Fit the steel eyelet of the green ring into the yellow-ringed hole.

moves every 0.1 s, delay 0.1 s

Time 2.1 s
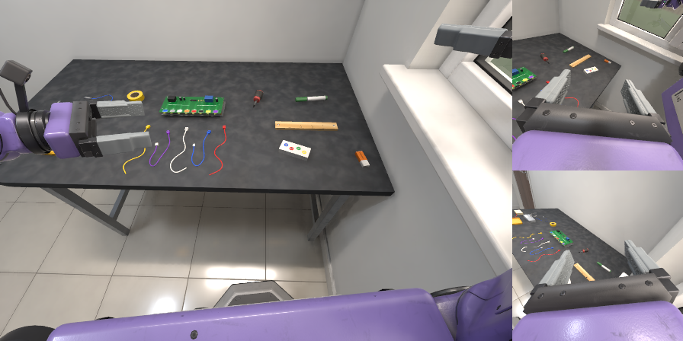C555 R581528349440518578567457561094e546503259 L450566326588524542544493411094e368574229

hold
R498502503499499500500
R495505509496498501500
R490511519492496501500
R485519530488493500500e508505525
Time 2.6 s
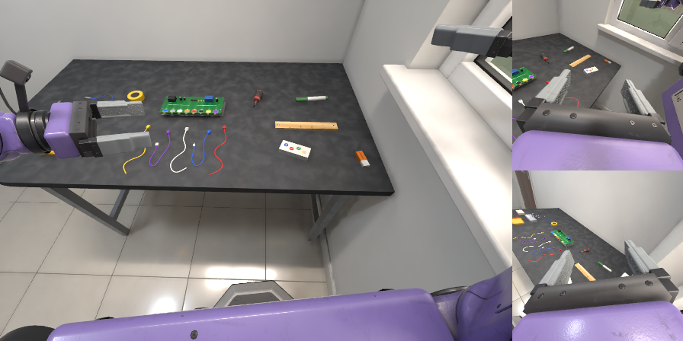C555 R580529351439520577566459563094e546503260 L450566326588524542544493411094e368574229

R479527538486491498500e508509534
R475535542485489496500e507513540
R473541541485489493500e504517541
R472546538486489491500e499520541
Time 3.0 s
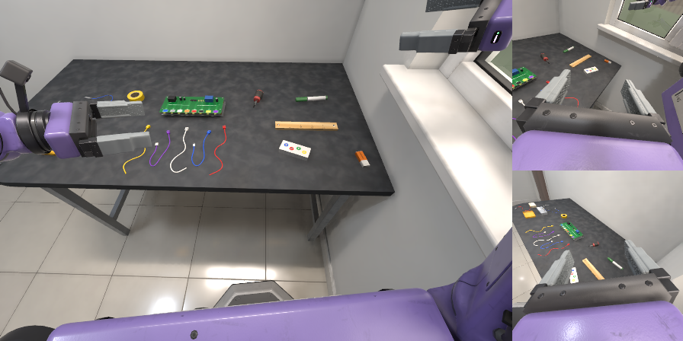C555 R573539363432533565557469576094e549505270 L450566326588524542544493411094e368574229

R472551534489489488500e493523539
R472555530491490485500e491522533
R478545521494492487500e500511517
R487527511e516496498
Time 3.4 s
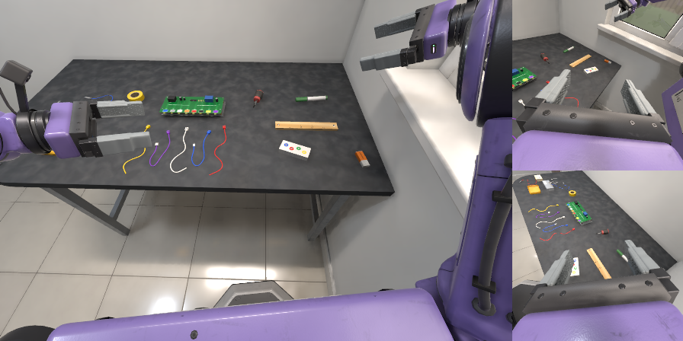C555 R563556375431551551543473586094e548512283 L450566326588524542544493411094e368574229

Re532484485
R501501499500500499500e541480478
Re546482477
Re549487477
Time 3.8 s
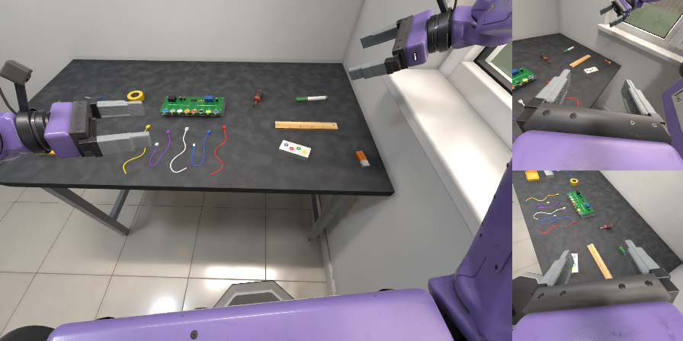C555 R561561377432555548539473588094e556510282 L450566326588524541544493411094e368574229

Re551492478
Re552497479
Re553502481
R500499499e553506483
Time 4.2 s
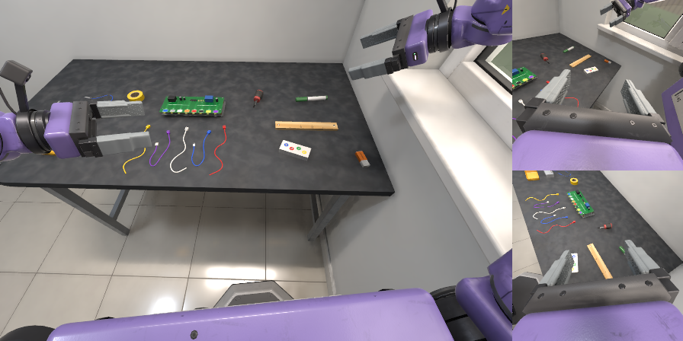C555 R561561377432555548539473588094e573506274 L450566326588524541544493411094e368574229

Re553511486
Re551516488
Re549520491
Re547524493
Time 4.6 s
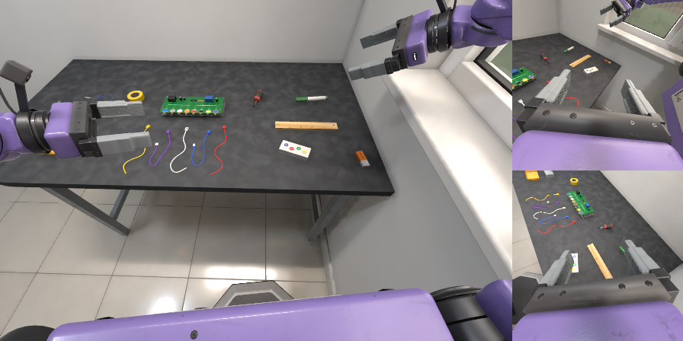C555 R561561377432555548539473588094e595511269 L450566326588524541544493411094e368574229

Re544527496
Re541530498
Re537532500
R500500500e534534502
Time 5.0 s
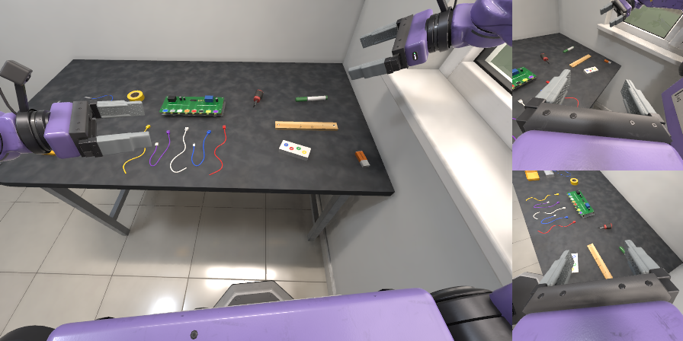C555 R561560377432555548539472588094e607518268 L450566326588524541544493411094e369574229

hold
hold
R500499500
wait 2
R499507499500500497460
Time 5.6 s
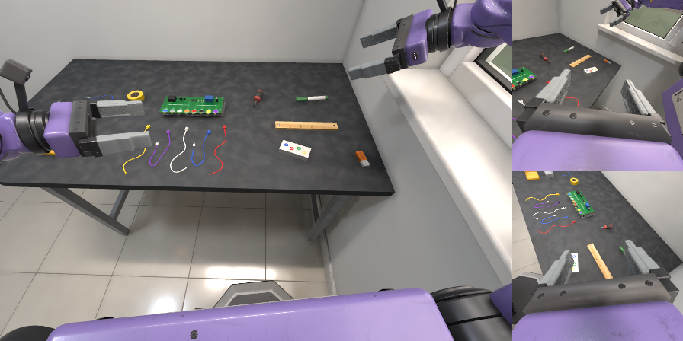C555 R561561376432555548539472588094e607518267 L450566326588524541544493411094e368574229

R497514499499501494460
R493527499499502489460
R490537498499503486460
R488547498498503482500
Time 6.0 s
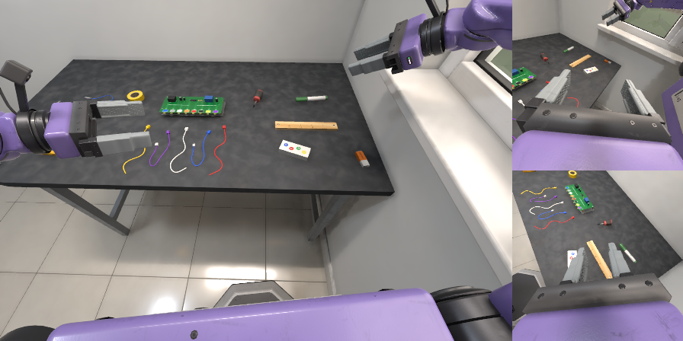C555 R560565376436559548539471588034e605517268 L450566326588524541544493411094e368574229

R489551497498504480500
R491554497498504479500
R493555497498504478500
R494555498498504478500
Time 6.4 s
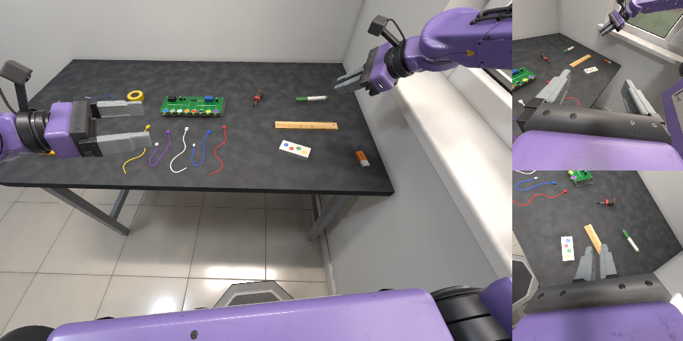C555 R556581376452573549535464587014e594512271 L450566326588524542544493411094e368574229

R496555498498504478500
R497552498498504480500
R498547498498504481500
R499539498499503485500
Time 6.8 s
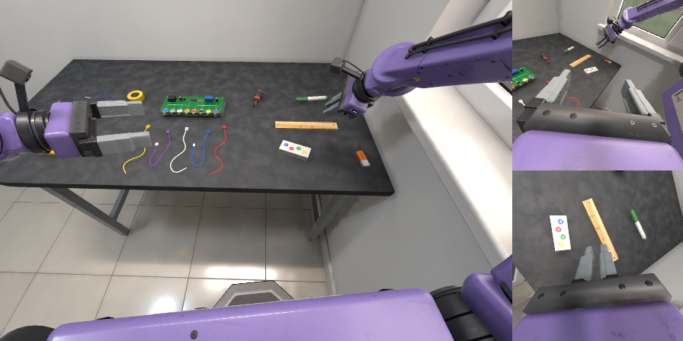C555 R555602375477584549528458586014e573509280 L450566326588524542544493411094e368574229

R499530499499502488500
R500520499499501492500
R500513499499501495500
R501506500500501497500
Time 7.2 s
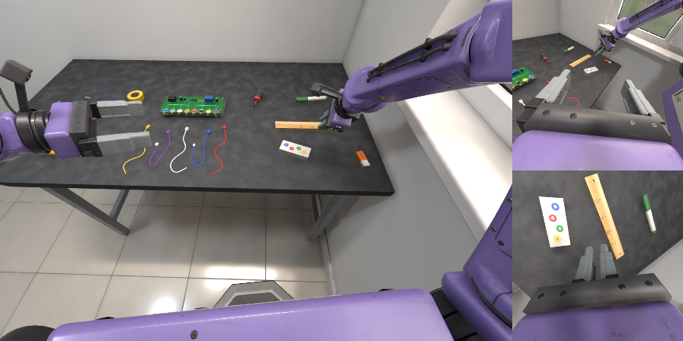C555 R554612375489587548525455586014e564510283 L450566326588524541544493411094e368574229

hold
R500500500
hold
hold
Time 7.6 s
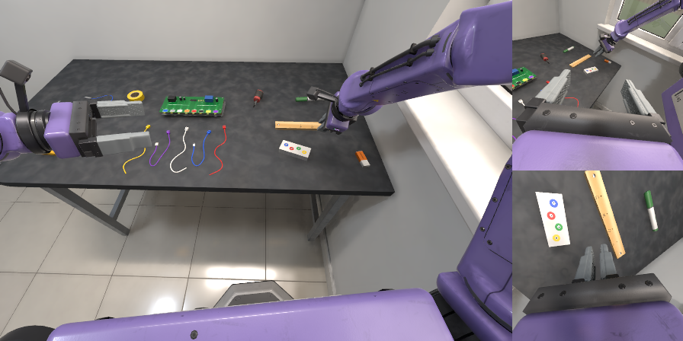C555 R554613375492587548524455586014e562511284 L450566326588524541544493411094e368574229

R496502498497500500500
R491506496493499499500
R483510493487499498500e482507509
R477514491483499497500e477511513 L500500500
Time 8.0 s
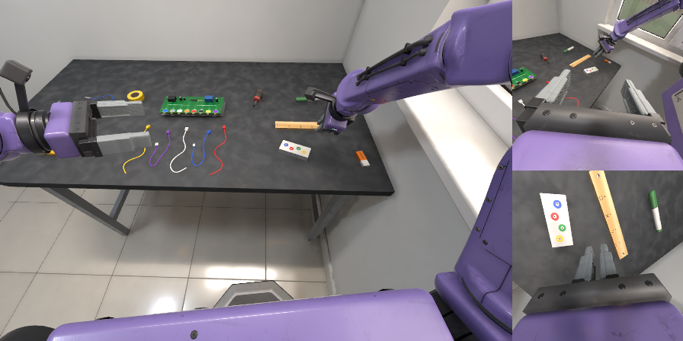C555 R552615374492590542523460589014e558512286 L450566326588524542544493411094e368574229

R474517489480499496500
R473519488479499496500
R475521488479498496500
R478523489480498496500
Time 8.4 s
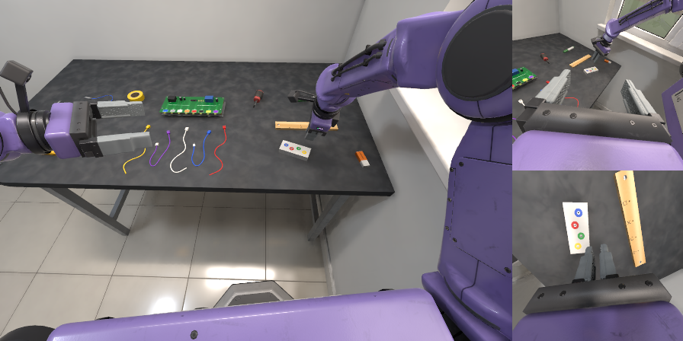C555 R544620370496597522521479595014e552516290 L450566326588524542544493411094e368574229

R483522491482499496500
R489519493486499497500
R494514496491499498500
R498510498
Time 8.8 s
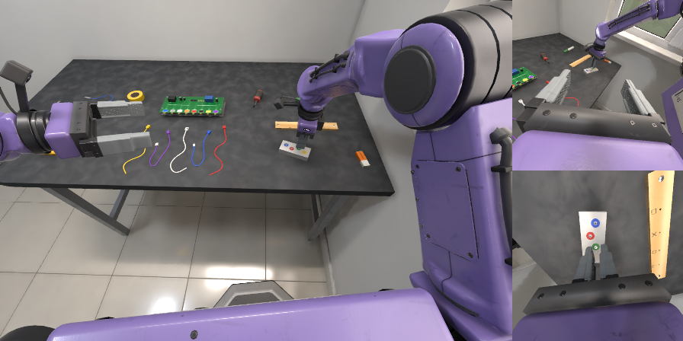C555 R538628367500600502519498598014e547524296 L450566326588524542544493411094e368574229

R499506499
hold
R500501500
hold
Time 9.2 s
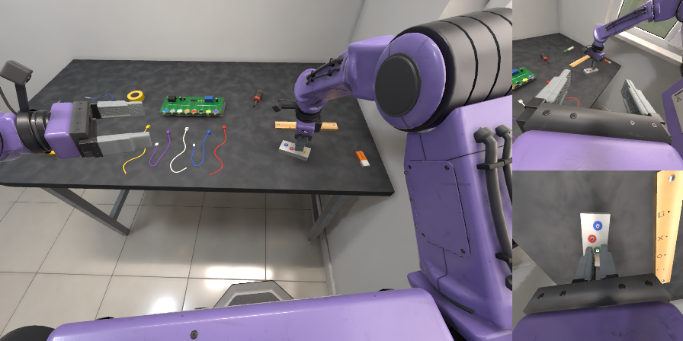C555 R538630367501600500518500598014e546526298 L450566326588524541544493411094e368574229

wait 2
R500502500
R500503500
R500504500
R500504500
R500504500
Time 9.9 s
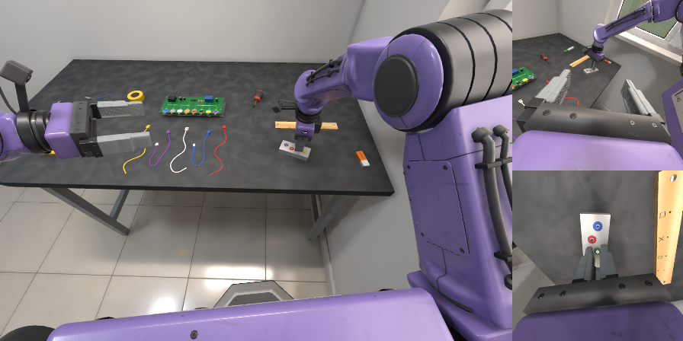C555 R538630367501600500518500598014e546527299 L450566326588524541544493411094e368574229

R500503500
R500500500
hold
hold
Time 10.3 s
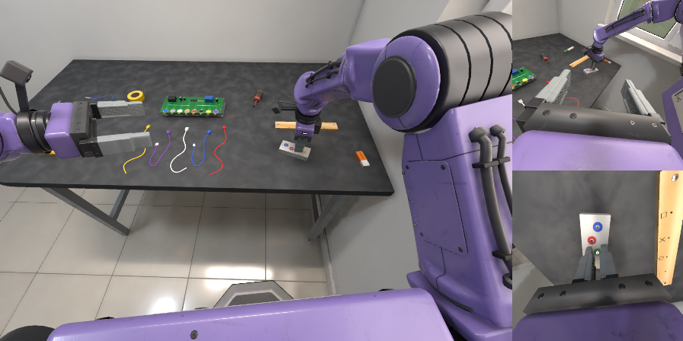C555 R538631367501600500518499598014e546527299 L450566326588524541544493411094e368574229

hold
hold
hold
R500500500500500500493
hold
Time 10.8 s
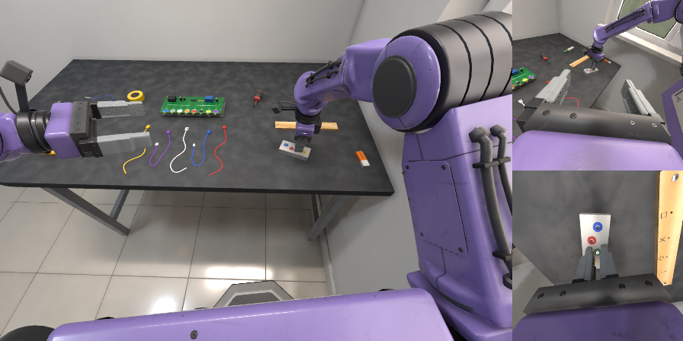C555 R538631367501600500518500598010e546527299 L450566326588524541544493411094e368574229

hold
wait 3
R500499500500500500495
R500498500
R500496500
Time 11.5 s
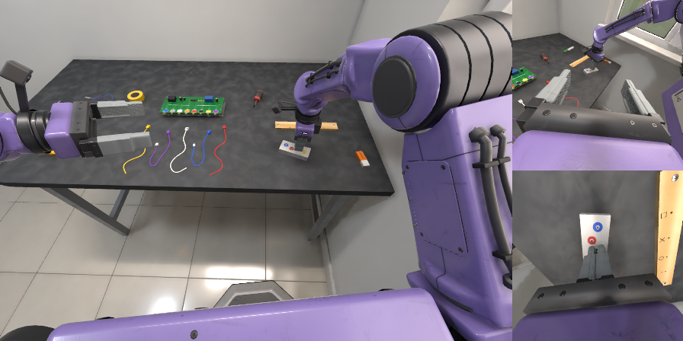C555 R538631367501600500518500598004e546527299 L450566326588524541544493411094e368574229

R501495500
R502494498
R504494496
R507496492
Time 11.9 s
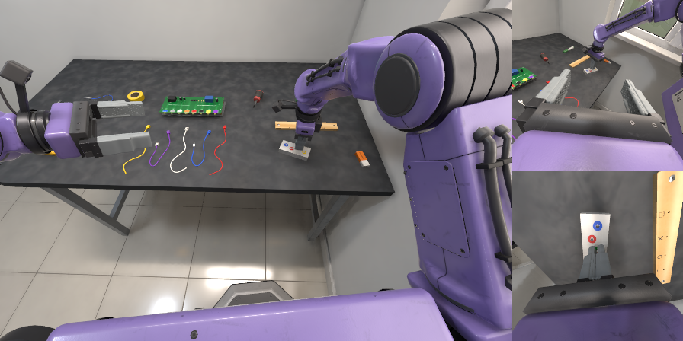C555 R538630367501600500518500598004e546526298 L450566326588524541544493411094e368574229

R510498490
R510501490
R508503492
R505504495
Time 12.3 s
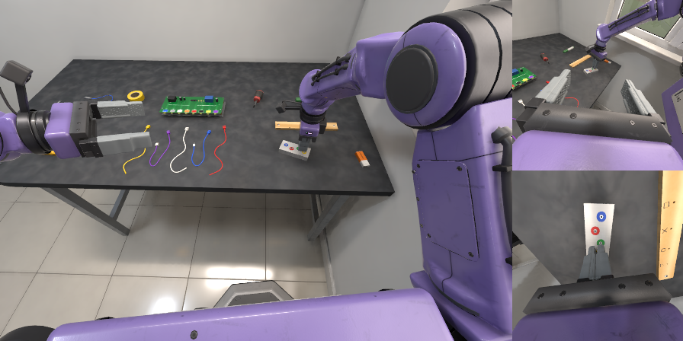C555 R541629364501600500518500598004e547524297 L450566326588524541544493411094e368574229

hold
R501502499
hold
hold
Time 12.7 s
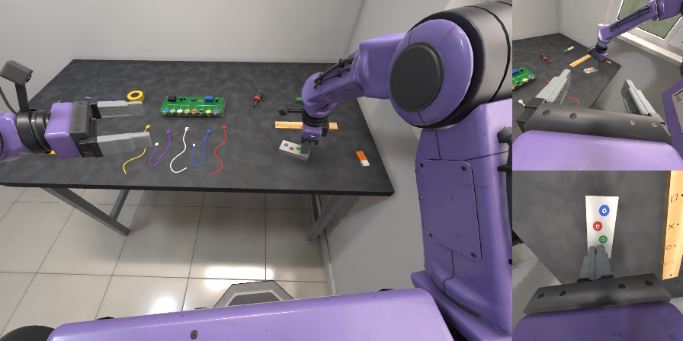C555 R542630363501600500518500598004e548523296 L450566326588524541544493411094e368574229

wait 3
R499501500
hold
R500502500
R501501500
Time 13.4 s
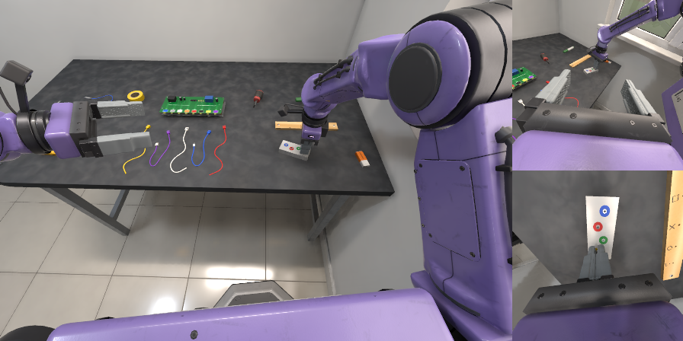C555 R542630363501600500518500598004e548524297 L450566326588524541544493411094e368574229

hold
hold
R500501500
hold
hold
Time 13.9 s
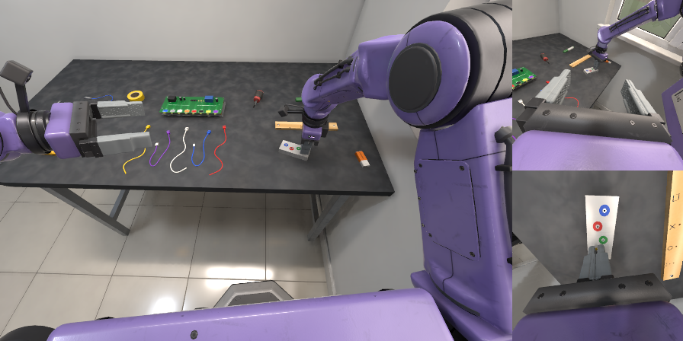C555 R542631363501600500518500598004e548524297 L450566326588524541544493411094e368574229

hold
R500501500
R500502500
hold
hold
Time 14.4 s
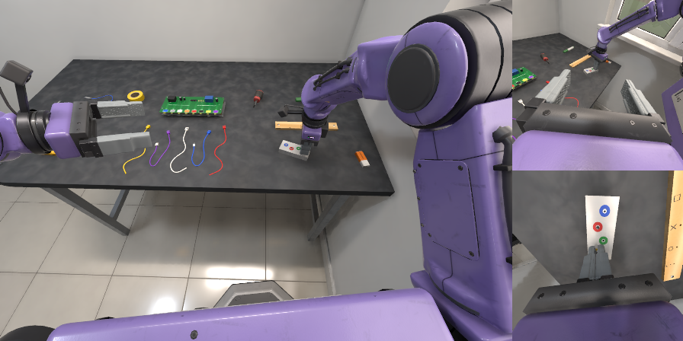C555 R542631363501600500518500598004e548524297 L450566326588524541544493411094e368574229

hold
hold
R500499500500500500510
hold
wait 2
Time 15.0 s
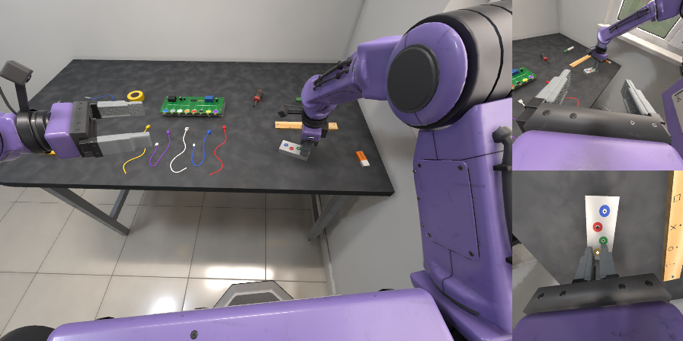C555 R542631363501600500518500598014e548524297 L450566326588524541544493411094e368574229

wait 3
R500497500
R500494500
R500489500503500501500
R501484501507500502500
R504475502513500503500
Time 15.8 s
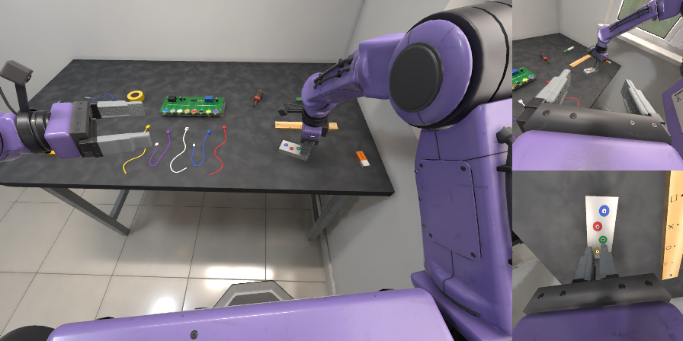C555 R542629363500600502518498598014e548522295 L450566326588524541544493411094e368574229

R508466503518500503500
R513459504521500504500
R517457504523500504500
R519461503521500504500
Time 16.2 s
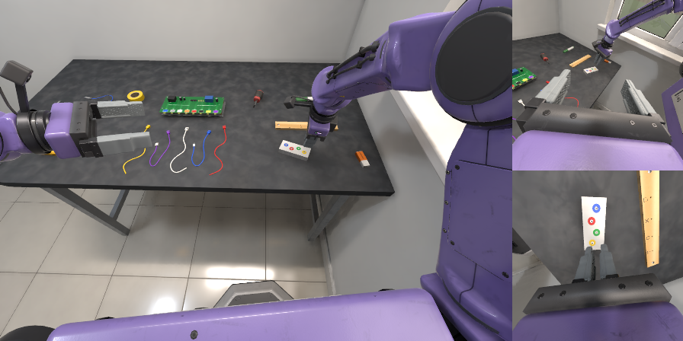C555 R544619364497598519519482596014e551514287 L450566326588524541544493411094e368574229

R519467502519500503500
R515476501514500502500
R510485501509500501500
R505492501505500501500
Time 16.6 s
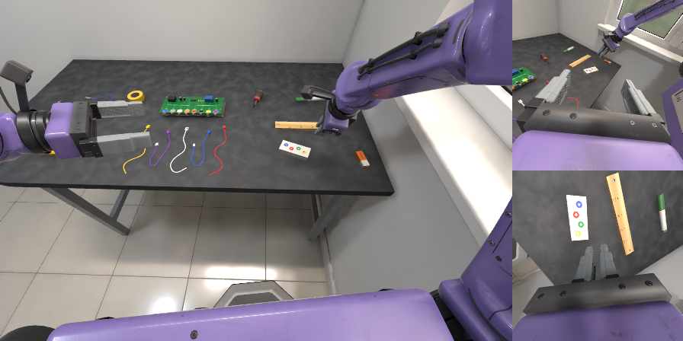C555 R550607365493591541520461590014e557506276 L450566326588524541544493411094e368574229

hold
hold
hold
hold
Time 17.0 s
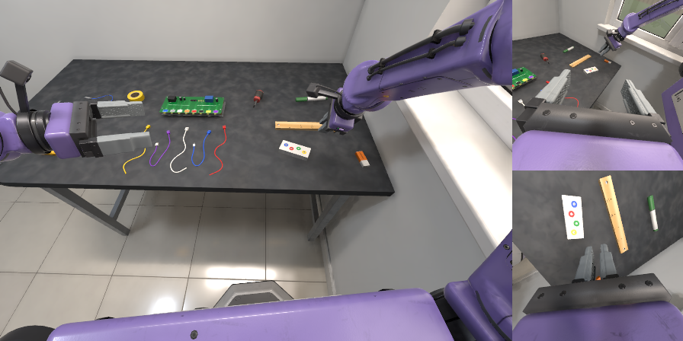C555 R551605365492589545520457588014e559505273 L450566326588524541544493411094e368574229

hold
hold
hold
hold
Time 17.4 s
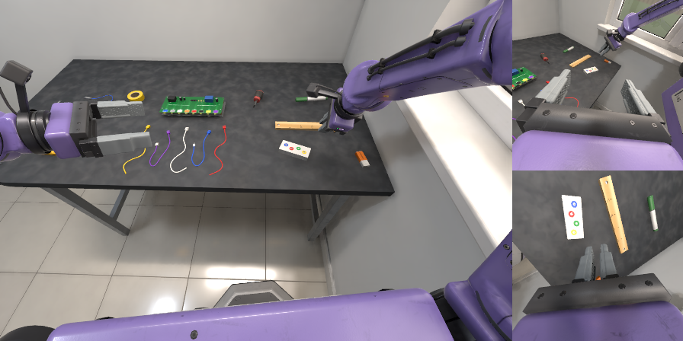C555 R551605365492589545520457588014e559505274 L450566326588524541544493411094e368574229

hold
hold
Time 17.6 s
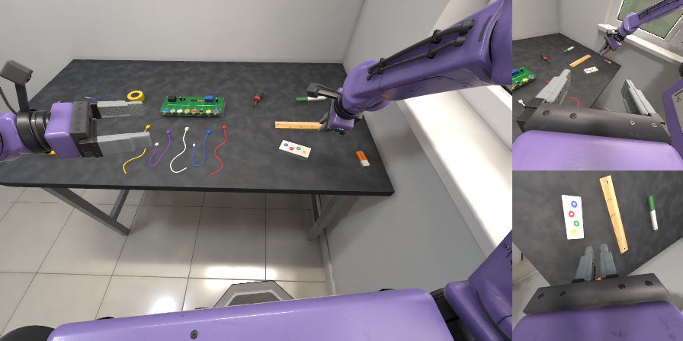C555 R551605365492589545520457588014e559505274 L450566326588524541544493411094e368574229

hold
hold
hold
hold
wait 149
done
